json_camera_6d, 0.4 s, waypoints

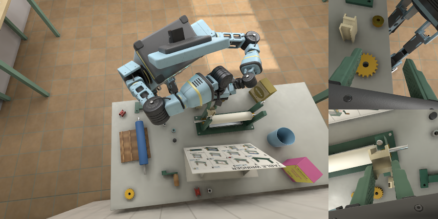R 251 -14 849, 5 60 80, -99 10 -2, 26. L 351 -135 1093, -75 18 63, 8 -93 36, 64. Base. Camera 1962, -2 -37 -93
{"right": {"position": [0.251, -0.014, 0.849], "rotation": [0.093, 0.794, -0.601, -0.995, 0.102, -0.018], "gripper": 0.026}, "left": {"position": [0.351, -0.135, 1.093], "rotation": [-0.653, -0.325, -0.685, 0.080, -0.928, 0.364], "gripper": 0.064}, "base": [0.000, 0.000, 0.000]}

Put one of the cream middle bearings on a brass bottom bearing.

{"right": {"position": [0.254, 0.014, 0.918], "rotation": [0.087, 0.788, -0.609, -0.995, 0.094, -0.021], "gripper": 0.000}, "left": {"position": [0.351, -0.135, 1.093], "rotation": [-0.653, -0.325, -0.684, 0.080, -0.927, 0.365], "gripper": 0.064}, "base": [0.000, 0.000, 0.000]}
